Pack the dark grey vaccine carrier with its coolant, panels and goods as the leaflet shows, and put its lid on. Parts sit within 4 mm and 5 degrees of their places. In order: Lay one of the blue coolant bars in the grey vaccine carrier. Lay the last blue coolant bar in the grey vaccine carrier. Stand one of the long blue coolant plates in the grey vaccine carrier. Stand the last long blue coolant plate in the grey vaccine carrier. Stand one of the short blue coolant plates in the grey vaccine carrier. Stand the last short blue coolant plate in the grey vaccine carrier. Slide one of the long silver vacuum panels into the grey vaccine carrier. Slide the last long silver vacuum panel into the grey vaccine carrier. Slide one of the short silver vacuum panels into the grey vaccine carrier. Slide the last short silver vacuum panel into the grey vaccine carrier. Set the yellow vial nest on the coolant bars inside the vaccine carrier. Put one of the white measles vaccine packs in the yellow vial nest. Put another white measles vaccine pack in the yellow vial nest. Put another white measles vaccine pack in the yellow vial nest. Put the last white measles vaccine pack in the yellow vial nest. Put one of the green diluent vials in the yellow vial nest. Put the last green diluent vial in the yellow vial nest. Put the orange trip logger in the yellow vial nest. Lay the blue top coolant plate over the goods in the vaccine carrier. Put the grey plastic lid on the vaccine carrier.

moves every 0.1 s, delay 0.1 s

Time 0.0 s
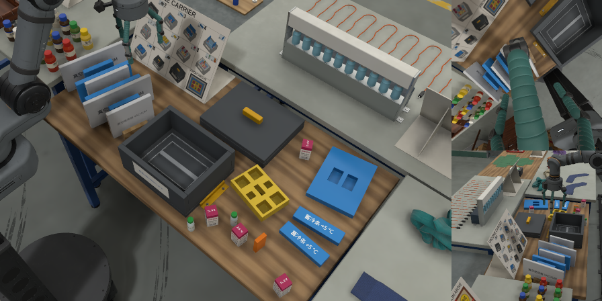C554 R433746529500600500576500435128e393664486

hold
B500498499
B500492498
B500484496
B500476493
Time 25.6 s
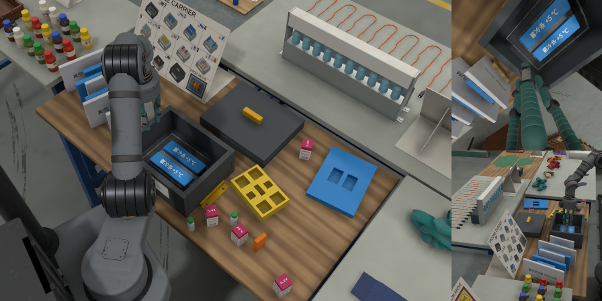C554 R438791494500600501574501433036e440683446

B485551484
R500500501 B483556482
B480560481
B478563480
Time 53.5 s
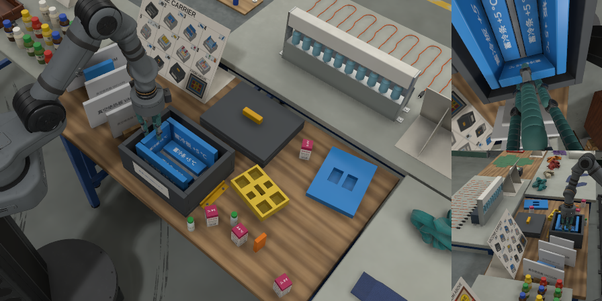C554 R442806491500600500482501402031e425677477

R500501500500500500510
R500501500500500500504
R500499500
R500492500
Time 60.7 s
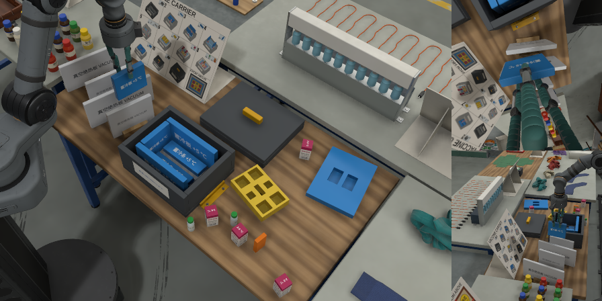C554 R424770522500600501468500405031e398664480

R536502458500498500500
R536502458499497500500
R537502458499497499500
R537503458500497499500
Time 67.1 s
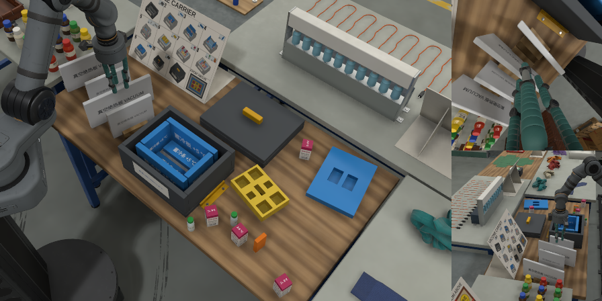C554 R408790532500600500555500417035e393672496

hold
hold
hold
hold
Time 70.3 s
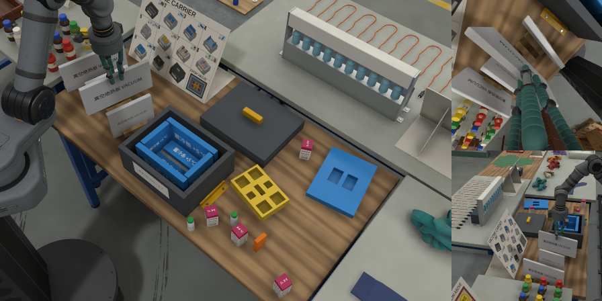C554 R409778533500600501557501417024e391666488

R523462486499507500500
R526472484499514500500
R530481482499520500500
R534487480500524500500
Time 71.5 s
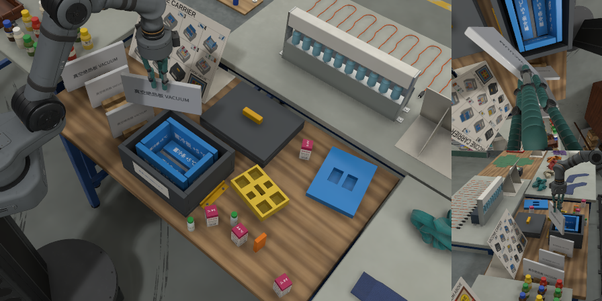C554 R455764504500600501470500405024e415667470

R544508473500523500500
R540507475500521499500
R531505481500517499500
R521503487499512499500
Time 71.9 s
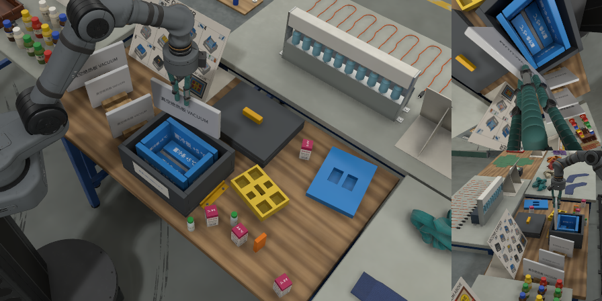C554 R473767493499600501441500419024e427672465

R510501494
R503500498500501499500
hold
hold
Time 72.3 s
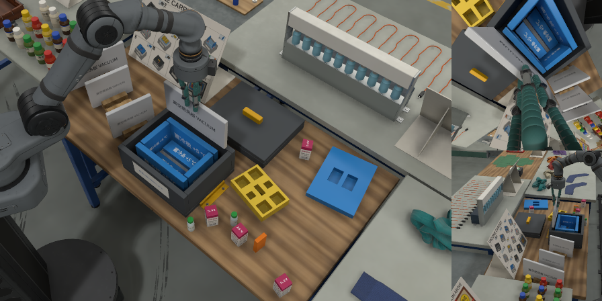C554 R477768490500600500435500424024e428673465

R499505501
R499511501
R499513500
R500511500
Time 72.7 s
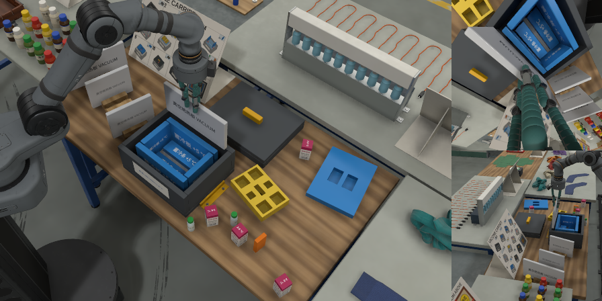C554 R477771491500600500435500424024e429674465

R500512500
R500516500
R500522501
R500527501
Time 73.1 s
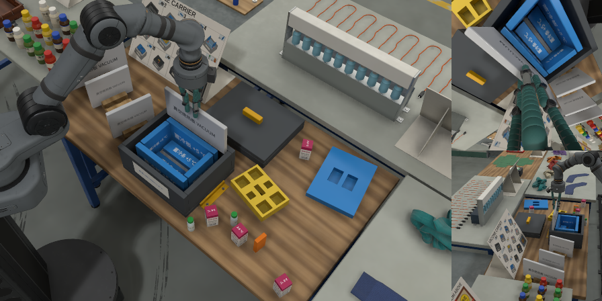C554 R477777490500600500435500424024e431677467

R499529500
R499529499
R500528499
R500525500
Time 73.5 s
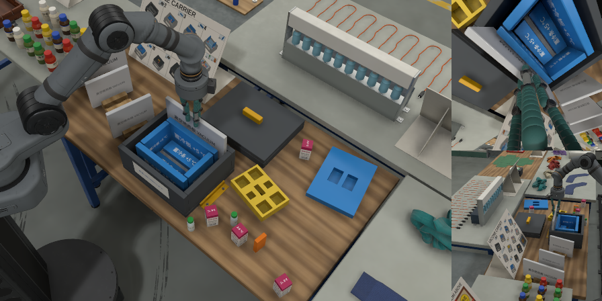C554 R477790491500600500435500424024e435682469

R500518500
R500512500
R500508500
R500507500
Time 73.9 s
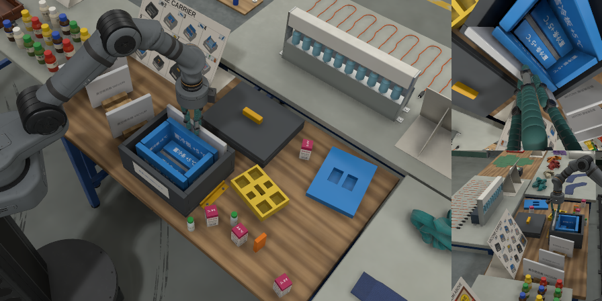C554 R477798490500600500435500424024e437685470

R500504501
hold
hold
R500501500500500500510
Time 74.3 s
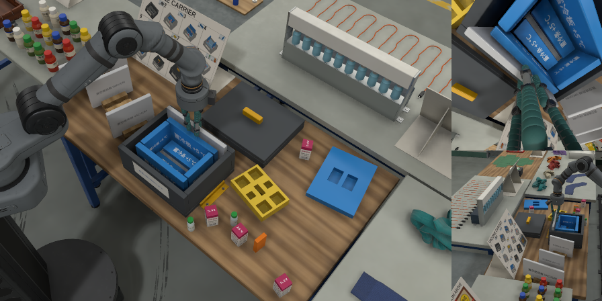C554 R477799491500600500435500424024e437686470

R500501500500500500505
hold
hold
R500496500
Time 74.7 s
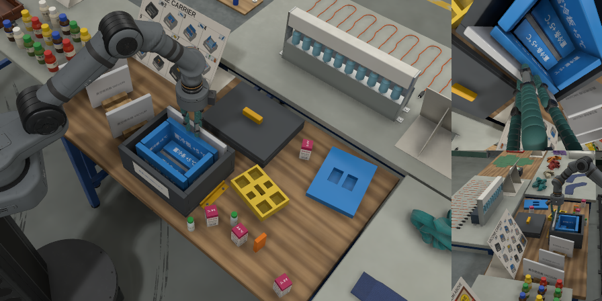C554 R477799491500600500435500424029e437686470

R500488500
R499480500
R498475501
R489477509
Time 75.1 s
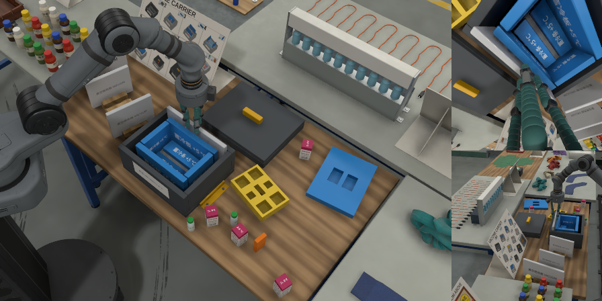C554 R476792491501600500435501424029e435682469

R476484522500498501500
R464492532499497501500
R459498536499497500500
R457501537500497500500
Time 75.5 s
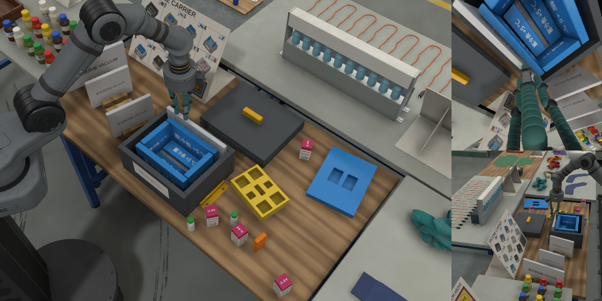C554 R463787503500600500438500422029e425677476

R457502537500497500500
R458502537500497500500
R458502537500497500500
R457501538500497501500
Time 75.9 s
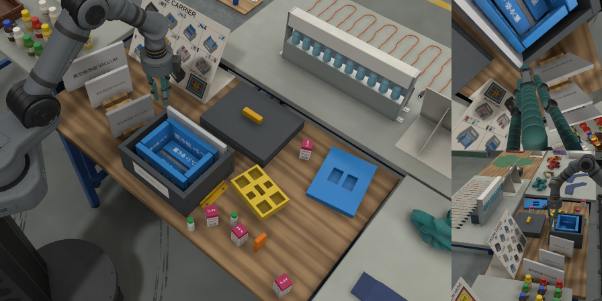C554 R445788519501600500441500419029e413676487

R457501537500496501500
R458502537500496500500
R458502537501497500500
R458501537501497500503
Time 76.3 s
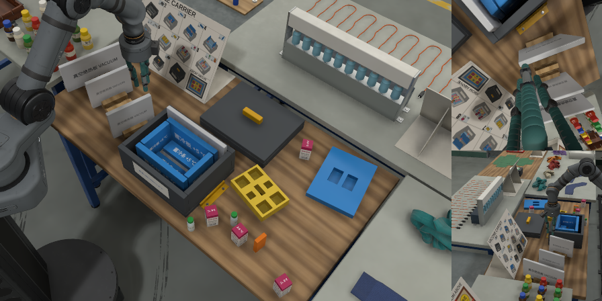C554 R426789535500600500445500416029e401677497

R458501537500497500500
R458502537500497500500
R458502537501497501500
R458501537501497501500
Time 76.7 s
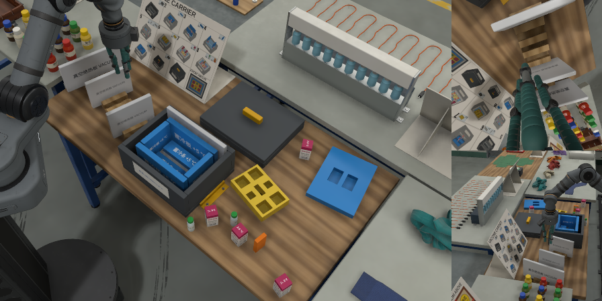C554 R408789551500600500449500414032e390681506

R458501537500497500500
R457501538500497500500
R458502538501497500500
R459502536501497500500
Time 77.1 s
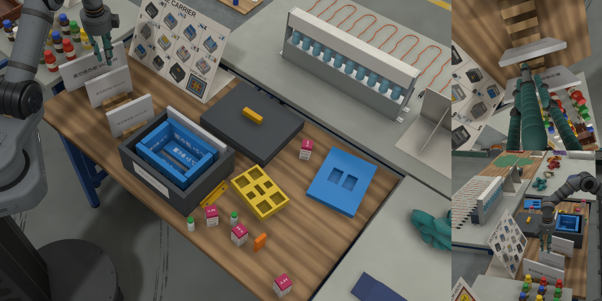C554 R390790567500600500453500412032e379689516

R462501534501497500500
R468501529501497500500
R477501521
R487501512
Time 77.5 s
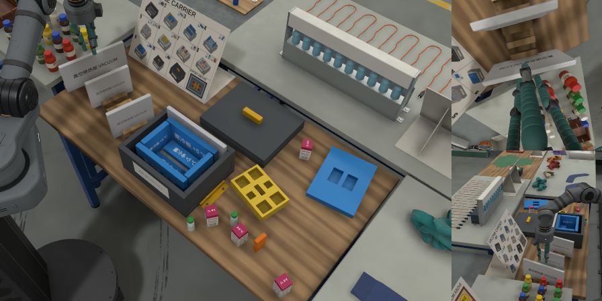C554 R376790579500600500457500410032e370699523

R495500505
hold
hold
hold
hold
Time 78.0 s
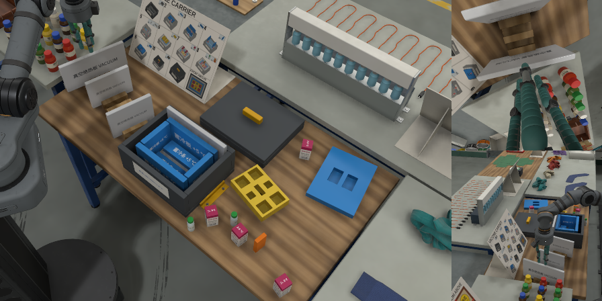C554 R375790580500600500456500410032e369700523

R501508501
R501516501
R501520501
R501519500
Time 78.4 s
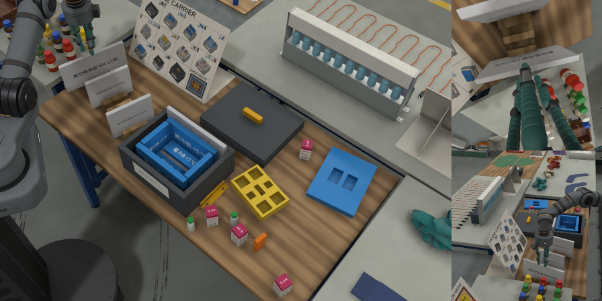C554 R375796580500600500456500410032e369703525

R501517500
R500514500
R500509500
hold
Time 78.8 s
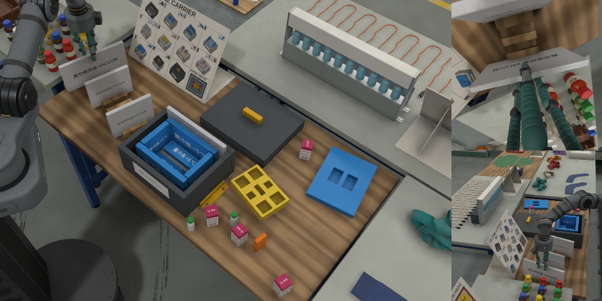C554 R375802580500600500456500410032e369706525

hold
R500500500500499500487
hold
hold
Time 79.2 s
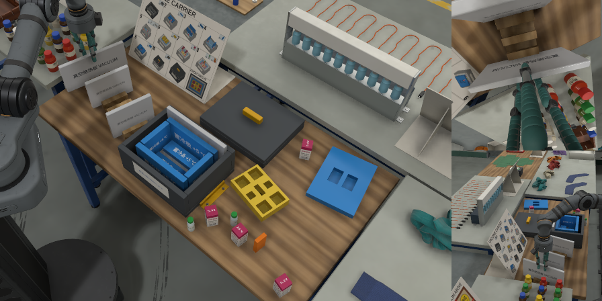C554 R375802580500600500457500410026e370706526

hold
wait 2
R499499500500500500494
hold
hold
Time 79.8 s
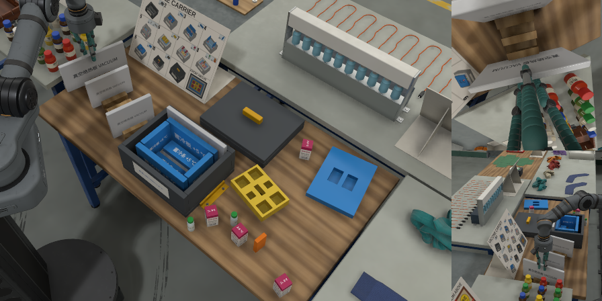C554 R375802580500600500457500410024e369706525

R500500500
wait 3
R500490500
R500479500
R500469499
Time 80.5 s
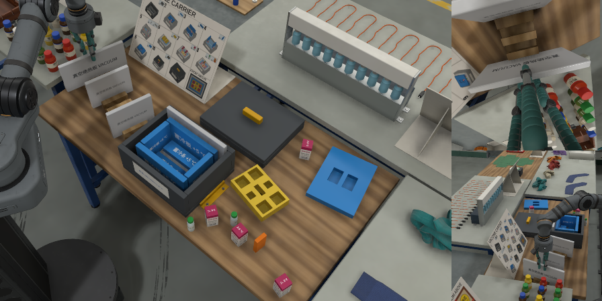C554 R375799581500600501457501410024e369704525

R499464498
R499455496
R500449493
R504448485499501500500
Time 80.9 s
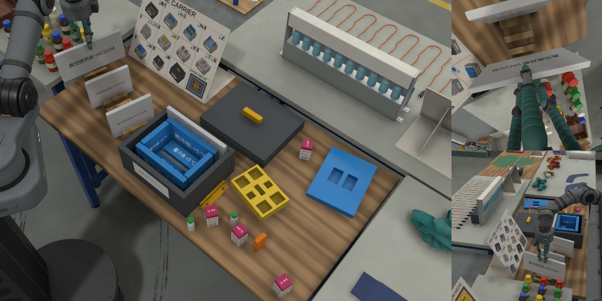C554 R375782579500600501457501410024e369694521

R510452475499504500500
R518462464499510500500
R524474457499515501500e508460465
R528486452499517501500e509465464
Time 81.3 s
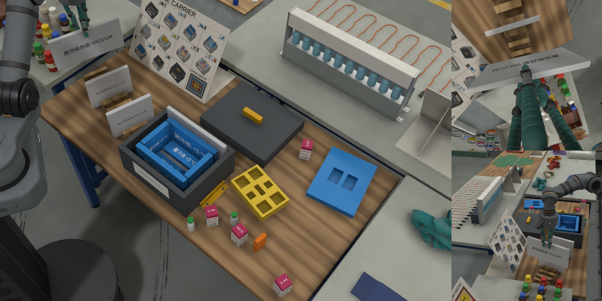C554 R380764568500600501448501414024e372677508

R528495451499517500500
R530499450499516500500
R531500450499515500500
R530500450499515500500
